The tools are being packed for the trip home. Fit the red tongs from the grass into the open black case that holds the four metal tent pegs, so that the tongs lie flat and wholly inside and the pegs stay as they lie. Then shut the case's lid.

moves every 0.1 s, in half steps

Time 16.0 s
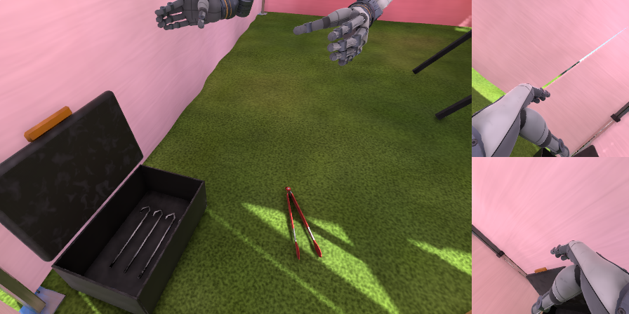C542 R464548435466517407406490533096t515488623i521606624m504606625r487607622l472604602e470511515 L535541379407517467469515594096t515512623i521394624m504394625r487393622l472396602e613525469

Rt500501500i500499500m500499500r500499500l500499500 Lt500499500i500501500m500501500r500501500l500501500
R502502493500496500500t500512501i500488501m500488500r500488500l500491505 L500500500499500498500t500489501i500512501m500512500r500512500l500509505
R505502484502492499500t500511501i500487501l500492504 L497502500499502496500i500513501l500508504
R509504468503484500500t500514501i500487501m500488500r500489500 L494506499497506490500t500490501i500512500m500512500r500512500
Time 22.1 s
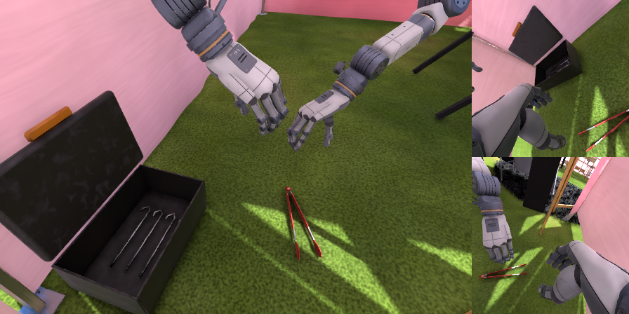C542 R509569355512597521586500449042t515519624i521575625m504575625r488576622l473578609e467514419 L547609382502597474600500509071t515496625i521410626m504410625r488409622l472407608e622536429

R500542500e500542500 L500544500e500542500
R500540500e500540500 L502540499e500540500
R500538500e500540500 L500538500e502540499
R500540500e500540500 L500540500e500540500
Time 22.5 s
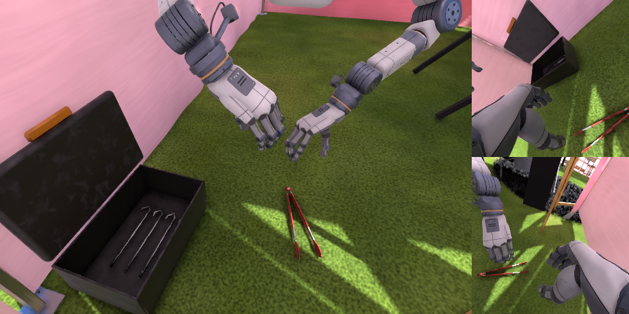C542 R509578355513597521586500449042t515519624i521575625m504575625r488576622l473578609e467523419 L547618382502597474600500509071t515496625i521410626m504410625r488409622l472407608e622545429

R500540500e500540500 L500540500e500540500
R500538500e500538500 L500538500e500540500
R500538500e500540500 L500538500e502540499
R500540500e500540500 L500540500e500542500
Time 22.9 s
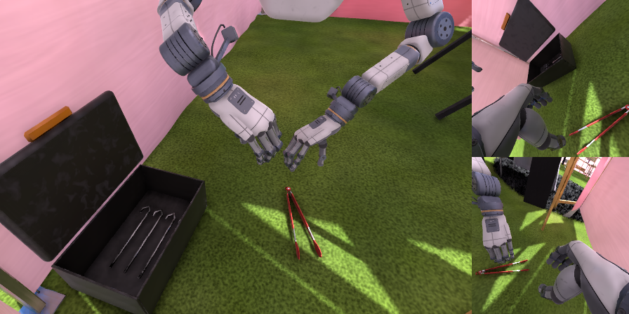C542 R509586355512597521586500449042t515519624i521575625m504575625r488576622l473578609e467532419 L547626382502597474600500509071t515496625i521410626m504410625r488409622l472407608e622553429

R500540500e500540500 L500540500e500542500
R500538500e500540500 L500538500e500540500
R500540500e500540500 L500542500e500540500
R500540500e500540500 L500540500e500540500
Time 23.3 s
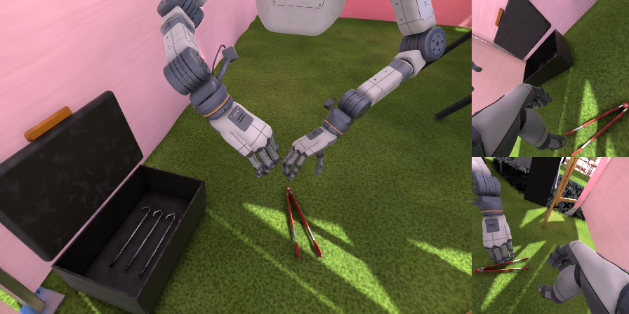C542 R509595355512597521586500449042t515519624i521575625m504575625r488576622l473578609e467541419 L547635382502597474600500509071t515496625i521410626m504410625r488409622l472407608e622562429

R500542500e502540499 L500542500e500540500
R500538500e500538500 L500538500e500538500
R500536500e500538500 L500536500e502538499
R500536500e499538498 L500534500e502538499
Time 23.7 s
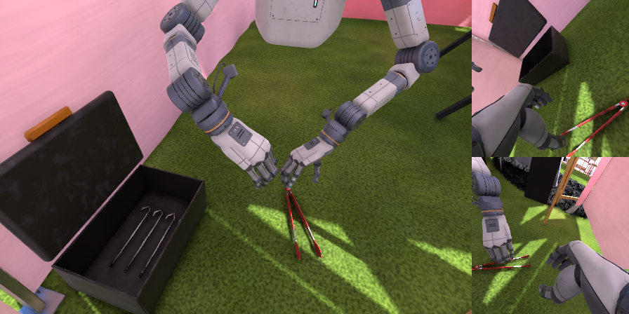C542 R509603355513597521586500449042t515519624i521575625m504575625r488576622l473578609e467549419 L547643382502597474600500509071t515496625i521410626m504410625r488409622l472407608e622571429

R500540500e500540500 L500540500e500540500
R500542500e500540500 L500542500e498542501
R500540500e500540500 L500540500e500542500
R500540500e500540500 L500540500e500542500
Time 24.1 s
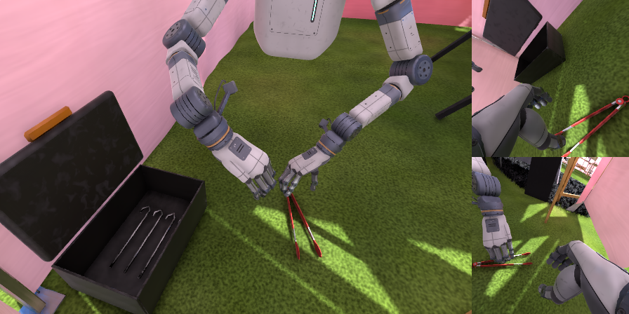C542 R509612355512597521586500449042t515519624i521575625m504575625r488576622l473578609e467558419 L547652382502597474600500509071t515496625i521410626m504410625r488409622l472407608e622579429

R500540500e500542500 L500540500e500542500
R500536500e500540500 L500536500e503540500
R500530500e497538500 L500532500e504538499
R500522500e497528500 L500522500e503530500
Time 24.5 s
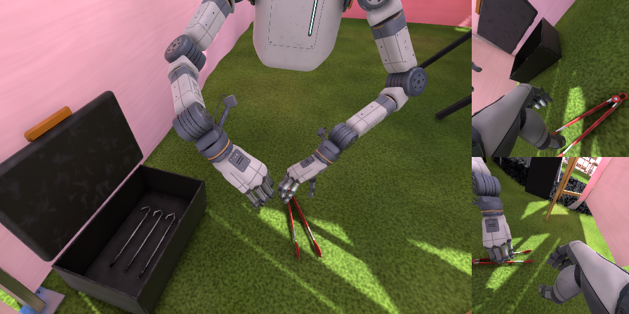C542 R509620355512597521586500449042t515519624i521575625m504575625r488576622l473578609e467566419 L547660382502597474600500509071t515496625i521410626m504410625r488409622l472407608e623588429

R500512500e497514500 L500512500e503516500
Le500504500
hold
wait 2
R500502500
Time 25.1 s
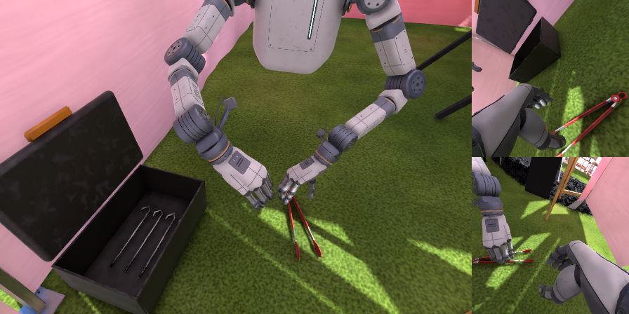C542 R509620355512597521586500449042t515519624i521575625m504575625r488576622l473578609e466568419 L547660382502597474600500509071t515496625i521410626m504410625r488409622l472407608e623590429

L502506499
L503516498
L505530496
L507550492
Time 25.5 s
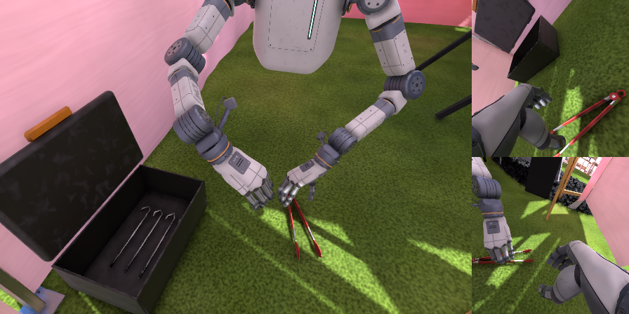C542 R509621355512597521586500449042t515519624i521575625m504575625r488576622l473578609e466568419 L548664382502597474600500509071t515496625i521410626m504410625r488409622l472407608e622590429

L508568491
L508574491500502500500
L507568492
L506558495
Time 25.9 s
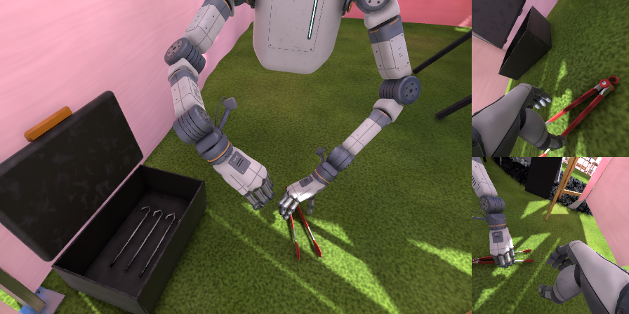C542 R509621355512597521586500449042t515519624i521575625m504575625r488576622l473578609e466568419 L550679380502597474600500508071t515496625i521410626m504410625r488409622l472407608e617592424

L503546498
L502536499
L502526499
L500518500
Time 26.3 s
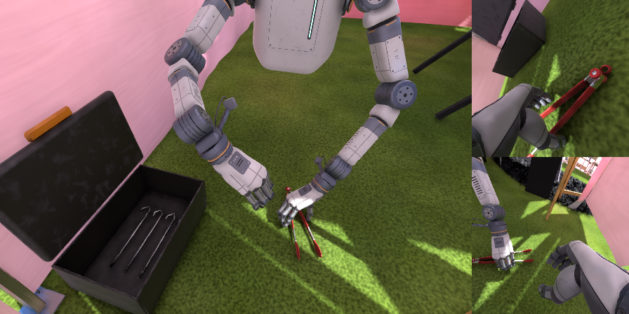C542 R509620355512597521586500449042t515519624i521575625m504575625r488576622l473578609e466568419 L550686380501597474600501508071t515496625i521411626m504410625r488409622l472407608e612593419

L503514500
Le493508508
Li500497500
hold
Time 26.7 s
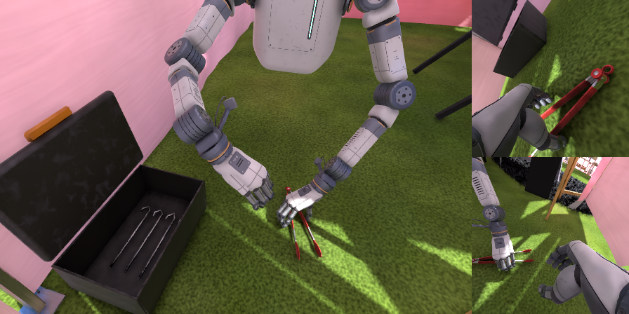C542 R509621355512597521586500449042t515519624i521575625m504575625r488576622l473578609e466568419 L549687379501597474600501508071t516497624i521411625m504410625r488409622l472407608e612593419

Lt499499500
L505510504t499495500i500504500m500505500r500505500l500505501
L505502504i500505500
L504498502t500495500m500505500r500505500l500506501
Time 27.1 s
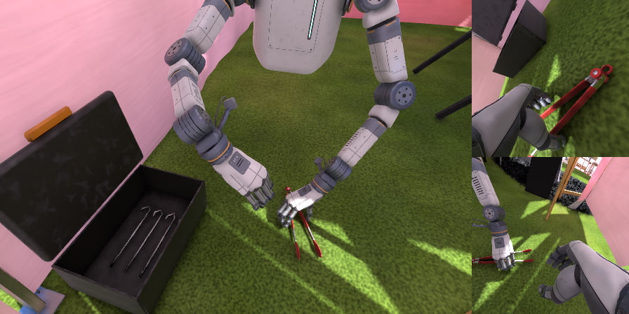C542 R509621355512597521586500449042t515519624i521575625m504575625r488576622l473578609e466568419 L550687380501597474600501508067t515494624i520411625m504413625r488413622l472412609e612593420

Lt500495500m500505500r500505500l500506500
L501498502t500496500i500505500m500505500r500505500
Lt500496500i500505500m500505500r500505500l500504500
Lt500496500i500505500m500505500r500505500l500505500
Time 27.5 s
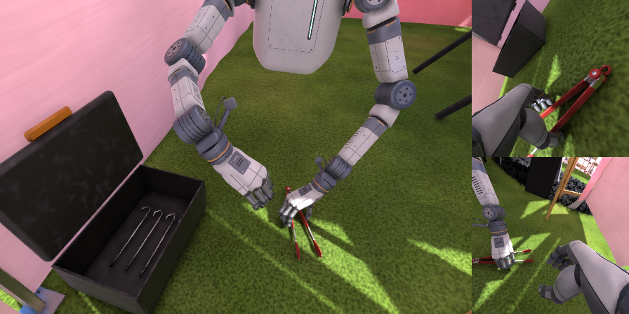C542 R509620355512597521586500449042t515519624i521575625m504575625r488576622l473578609e466568419 L550686380502597474600500508055t515489624i521419625m504419625r488418622l472418609e613593420

Lt500496500i500505500m500505500r500505500l500505500
Lt500496500i500505500m500505500r500505500l500505500
Lt500496500i500505500m500505500r500505500l500505500
Lt500496500i500505500m500505500r500505500l500505500
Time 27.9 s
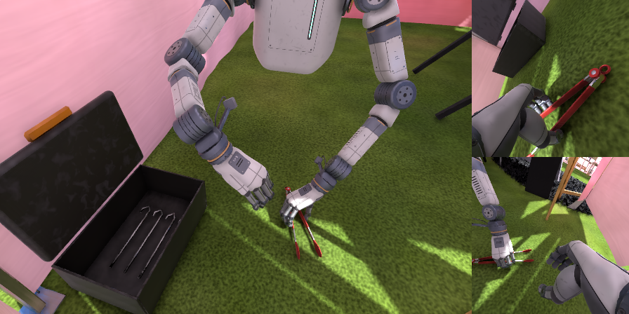C542 R509621355512597521586500449042t515519624i521575625m504575625r488576622l473578609e466568419 L550686380502597474600500508046t515485624i521424625m504425625r488424622l472424609e613593420

Lt500501500i500505500m500505500r500505500l500505500
Li500505500m500505500r500505500l500505500
Li500505500m500500499r500499500l500505500
Li500505500m500499500r500498500l500505500
